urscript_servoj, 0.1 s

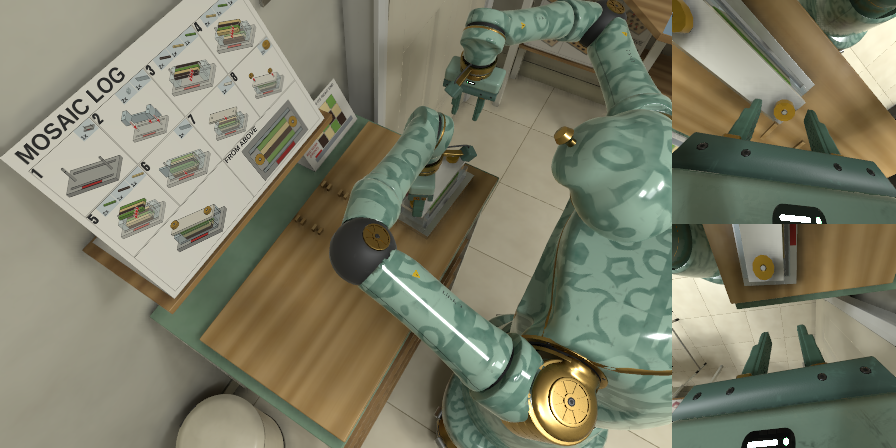R joints 104 63 -72 121 -130 133 95, 446 -285 163, 1 0 -100, 100 9 1, 37. L joints 126 1 -105 94 -96 90 -93, 442 -59 117, 0 1 -100, -44 90 1, 60. Torso joints 207. Base. Camera 248 451 972, 32 -38 -87, -84 -54 -7
servoj([1.8137, 1.0955, -1.2584, 2.1055, -2.2754, 2.3180, 1.6513]) # right
rq_move(169) # right
servoj([2.1918, 0.0132, -1.8323, 1.6413, -1.6709, 1.5734, -1.6155]) # left
rq_move(116) # left
set_torso([0.207])
set_base([0.000, 0.000, 0.0000])

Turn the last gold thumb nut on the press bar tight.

servoj([1.8960, 1.1230, -1.2762, 2.0688, -2.2709, 2.3865, 1.5560]) # right
servoj([2.2679, 0.0633, -1.7932, 1.6691, -1.6270, 1.6373, -1.6627]) # left
set_base([0.000, 0.000, 0.0002])
